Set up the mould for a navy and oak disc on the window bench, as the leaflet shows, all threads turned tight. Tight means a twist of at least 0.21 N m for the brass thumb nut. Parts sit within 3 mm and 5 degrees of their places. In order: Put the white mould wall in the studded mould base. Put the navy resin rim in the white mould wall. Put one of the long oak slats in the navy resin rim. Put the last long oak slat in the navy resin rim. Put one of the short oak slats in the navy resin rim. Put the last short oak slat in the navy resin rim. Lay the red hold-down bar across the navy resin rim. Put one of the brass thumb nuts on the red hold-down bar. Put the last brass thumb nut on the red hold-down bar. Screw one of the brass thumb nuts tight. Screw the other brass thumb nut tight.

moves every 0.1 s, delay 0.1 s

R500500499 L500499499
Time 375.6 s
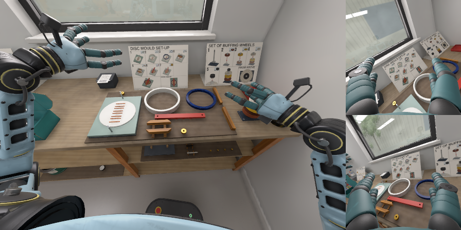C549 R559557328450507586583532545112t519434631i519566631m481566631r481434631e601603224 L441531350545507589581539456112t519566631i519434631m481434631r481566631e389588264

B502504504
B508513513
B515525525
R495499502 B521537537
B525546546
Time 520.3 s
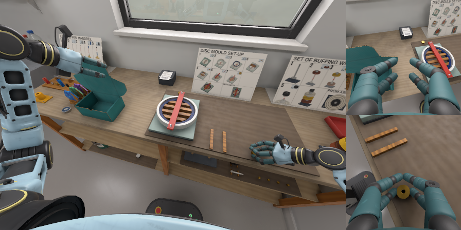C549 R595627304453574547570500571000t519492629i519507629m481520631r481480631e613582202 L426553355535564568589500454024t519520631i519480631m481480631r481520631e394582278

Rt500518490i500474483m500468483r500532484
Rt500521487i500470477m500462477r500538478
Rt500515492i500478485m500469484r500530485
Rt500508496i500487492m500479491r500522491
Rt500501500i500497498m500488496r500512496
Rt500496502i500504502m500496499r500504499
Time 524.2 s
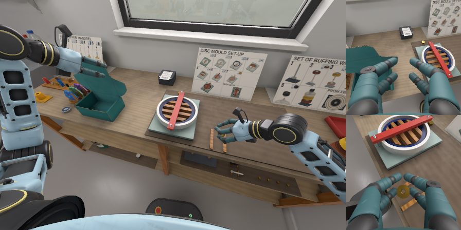C549 R549604318453575547571500571002t519490630i519508629m481519631r481480631e617584231 L426553355535564568589500454024t519520631i519480631m481480631r481520631e394582278

R449498513t500519488i500473480
R449499513t500513493i500481488m500471485r500530485
R450499513t500506497i500490495m500480492r500521492
R450499513t500500501i500499500m500490497r500511497
R450499513t500495502i500506503m500496499r500504499
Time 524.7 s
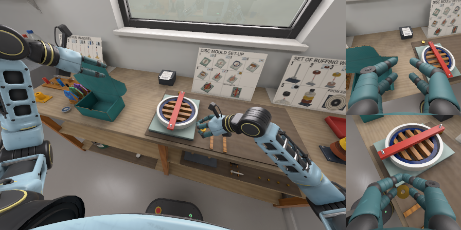C549 R529604323453575547571500571000t519494628i519504627m481518631r481480631e604594248 L426553355535564568589500454024t519520631i519480631m481480631r481520631e394582278

R450499513
R450499512
R450499512t500509496i500487493m500480492r500521492
R451500512t500519490i500473482m500467483r500534483
R455503511t500522487i500469478m500462478r500538478
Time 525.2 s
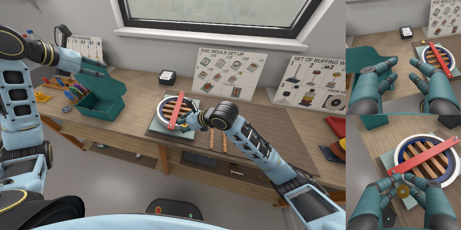C549 R509604329453575547571500571001t519490629i519508629m481519631r481480631e588598262 L426553355535564568589500454024t519520631i519480631m481480631r481520631e394582278

R462505509t500516491i500477484m500467482r500534482
R475504506t500510495i500486491m500475488r500525488
Rt500503499i500495497m500484494r500516494
Rt500496502i500504502m500494498r500506498
Rt500495502i500506502m500496498r500504498
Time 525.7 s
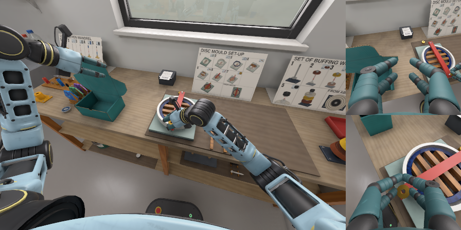C549 R495605333453575547571500571000t519493628i519504627m481518631r481480631e577599268 L426553354535564568589500454024t519520631i519480631m481480631r481520631e394582277

Ri500505502m500496499r500505499
Rt500504499i500495498m500487496r500513496
Rt500515493i500479489m500473488r500527488
Rt500523487i500468478m500462478r500538478
Ri500473480
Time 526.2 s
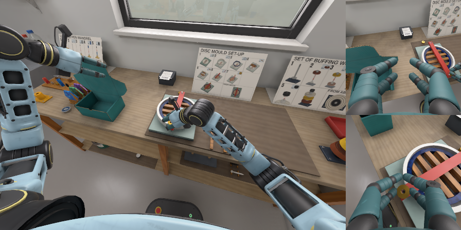C549 R495605333453575547571500571000t519493629i519505627m481519631r481480631e577599268 L426553354535564568589500454024t519520631i519480631m481480631r481520631e394582278

Rt500513492i500482487m500471485r500530485
Rt500507496i500490494m500480491r500521491
Rt500500499i500500499m500489496r500511497
Rt500495502i500506503m500496499r500504499
hold
Ri500505502
Rt500509496i500488493m500480492r500520492
R502499498t500520489i500473482m500467482r500533483
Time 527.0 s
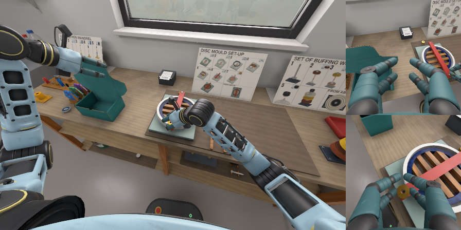C549 R495605333453574547570500571004t519489630i519508629m481520631r481479631e577599268 L426553354535564568589500454024t519520631i519480631m481480631r481520631e394582278

Rt500523487i500469478m500462477r500538478
Rt500516491i500477485m500467482r500534482
Rt500510495i500486492m500475489r500525489
Rt500503499i500495498m500485494r500516494
Rt500497502i500505502m500495498r500506498
Rt500495502i500506503m500496499r500504499
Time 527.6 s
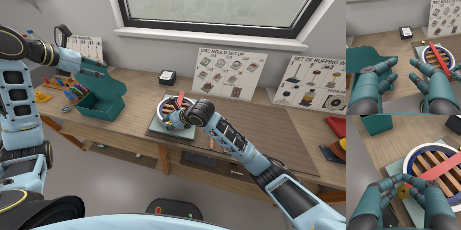C549 R495605333453574547570500571000t519493628i519504627m481519631r481480631e577599268 L426553355535564568589500454024t519520631i519480631m481480631r481520631e394582278

hold
Rt500505498i500494497m500486495r500514495
Rt500516492i500478487m500471487r500528487
Rt500523486i500469477m500462477r500538478
Rt500518489i500474482m500464480r500536480
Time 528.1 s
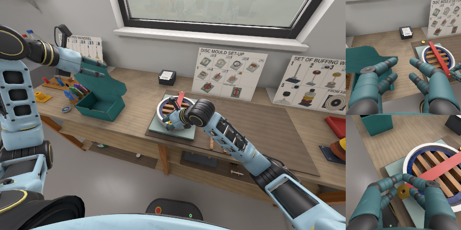C549 R495605333453574547570500571000t519493628i519504627m481518631r481480631e577599268 L426553354535564568589500454024t519520631i519480631m481480631r481520631e394582278

R501501501t500511494i500483489m500473487r500528487
R501502501t500505498i500492496m500482493r500519493
R501504501t500498501i500501500m500492497r500509497
R501504500t500495502i500506503m500496499r500504499
R501505499i500506502
R501505499t500499501i500501501m500492498r500508498
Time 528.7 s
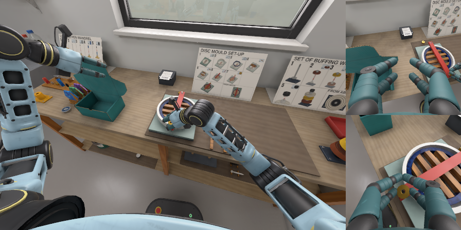C549 R495606334453574547570500571000t519491629i519506627m481519631r481480631e577599268 L426553354535564568589500454024t519520631i519480631m481480631r481520631e394582278

Rt500511494i500485491m500477490r500523490
Rt500521488i500471481m500465481r500536481
Rt500521487i500472479m500463478r500538478
Rt500514492i500480486m500469483r500532483
Rt500508496i500488493m500477490r500523490
Rt500501500i500497499m500487495r500514495
Rt500495503i500507503m500496499r500504499
Rt500495502m500496499
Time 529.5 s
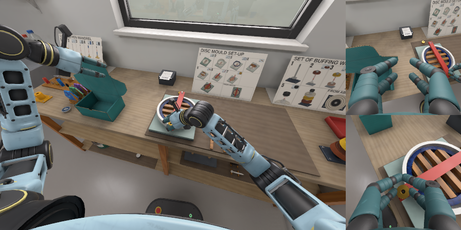C549 R495608334453574547570500571000t519493628i519504626m481518631r481480631e577599267 L426553355535564568589500454024t519520631i519480631m481480631r481520631e394582278

hold
Rt500506497i500492496m500485494r500516494
Rt500517491i500477486m500471486r500530486
Rt500523487i500469478m500463478r500539478
Ri500474481
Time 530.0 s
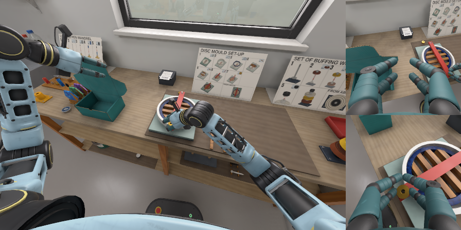C549 R495608334453575547570500571000t519493628i519504626m481518631r481480631e577599267 L426553355535564568589500454024t519520631i519480631m481480631r481520631e394582278

Rt500512494i500482489m500471486r500530486
Rt500506497i500491495m500480492r500521492
Rt500499501i500500501m500490497r500511497
Rt500495502i500507503m500496499r500504499
Rm500496499r500505499
hold
Rt500509496i500487493m500480492r500521492
Rt500520490i500473483m500467483r500534483
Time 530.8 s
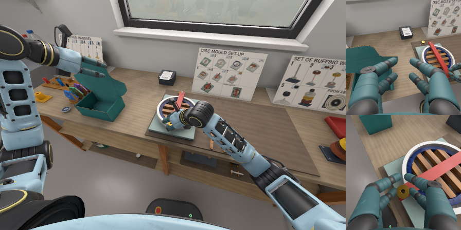C549 R495608334453575547570500571005t519489629i519509629m481519631r481479631e577599267 L426553355535564568589500454024t519520631i519480631m481480631r481520631e394582278

Rt500523487i500469478m500463478r500539478
Rt500516491i500477485m500467482r500534482
Rt500509495i500486491m500476488r500526488
Rt500503499i500495497m500485494r500516494
Rt500496502i500504502m500495498r500506498
Rt500495502i500506503m500496499r500505499
hold
Rt500504499i500495498m500488496r500513496
Rt500515493i500480488m500473488r500528488
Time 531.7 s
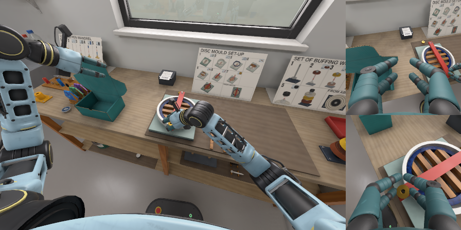C549 R495608334453575547570500571003t519489630i519508628m481519631r481479631e577599267 L426553355535564568589500454024t519520631i519480631m481480631r481520631e394582278

Rt500523486i500468477m500462477r500539477
Rt500519488i500473480m500463478r500538478
Rt500513493i500482488m500471485r500530485
R501499499500500501500t500508495i500486491m500474487r500527487
Rt500495500i500502499m500487494r500514494
Rt500480503i500522504m500503499r500499499
Rt500475504i500529505m500509500r500493500
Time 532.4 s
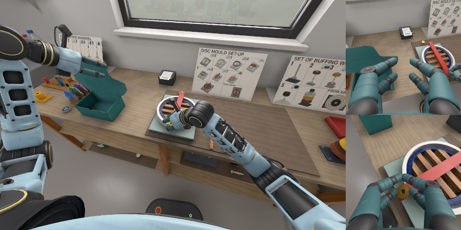C549 R495608334452574547570500571000t519492628i519504626m481518631r481480631e577599267 L426553355535564568589500454024t519520631i519480631m481480631r481520631e394582278

R501490499t500479503m500510500r500492500
R503472499t500490501i500515502m500509501r500492501e499488513
R513458503t500498500i500505501m500505501r500496501
R530452510t500501500i500501500m500502500r500499500
R548460518500501500500i500499500
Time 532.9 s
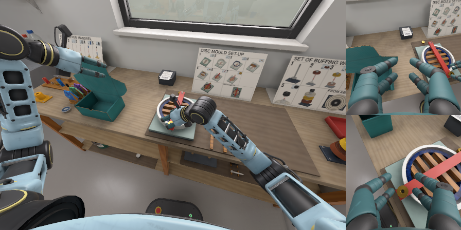C549 R496601334452574547571500571046t519468631i519531631m481528631r481472631e578597270 L426553355535564568589500454024t519520631i519480631m481480631r481520631e394582278

R563475524500502501500t500502500
R571491526501503501500i500498500
R574503527
R564515522501502500500
R546526516501502500500t500501500
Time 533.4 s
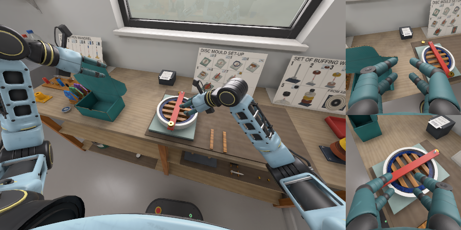C549 R519592343452573548572501569043t519470631i519530631m481529631r481472631e589592268 L426553354535564568589500454024t519520631i519480631m481480631r481520631e394582277

R526528508i500499500
R512519503t500501500
Ri500499500
hold
hold
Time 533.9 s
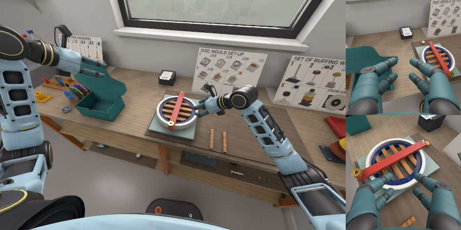C549 R532600348453573550573501568041t519471631i519529631m481529631r481472631e594594262 L426553354535564568589500454024t519520631i519480631m481480631r481520631e394582277

R500500499
hold
hold
hold
R499500499
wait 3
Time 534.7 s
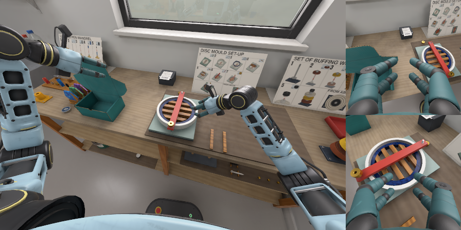C549 R531601348453573550573500568041t519471631i519529631m481529631r481472631e594594262 L426553354535564568589500454024t519520631i519480631m481480631r481520631e394582277

R501499499
hold
B500500501
B500498507
B501494518
B503489531
B504485544
B505482555
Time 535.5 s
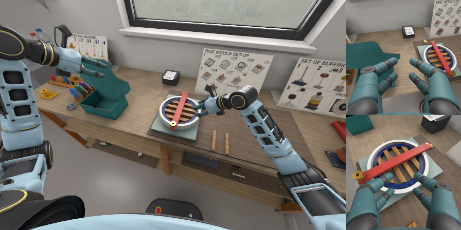C549 R531600348453573550573500568041t519471631i519529631m481529631r481472631e594594262 L426553355535564568589500454024t519520631i519480631m481480631r481520631e394582278

B506479564
B507476571
B507475575
B507475577
B508475577
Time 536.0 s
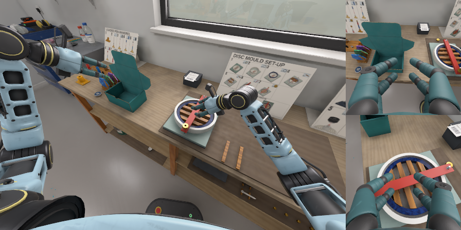C549 R531600348453573550573500568041t519471631i519529631m481529631r481472631e594594262 L426553355535564568589500454024t519520631i519480631m481480631r481520631e394582278

B508475575
B507477570
B505480562
B504483553
B504486542
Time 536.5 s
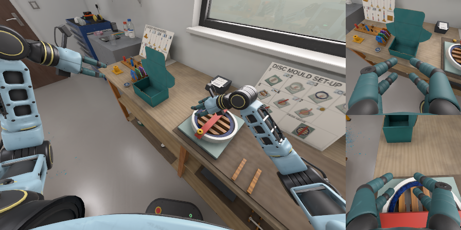C549 R531600348453573550573500568041t519471631i519529631m481529631r481472631e593594262 L426553354535564568589500454024t519520631i519480631m481480631r481520631e394582277

B503490529
B501495515
hold
hold
hold
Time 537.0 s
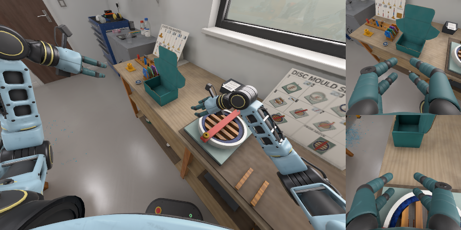C549 R531600348453573550573500568041t519471631i519529631m481529631r481472631e593594262 L426553354535564568589500454024t519520631i519480631m481480631r481520631e394582277

hold
hold
hold
hold
hold
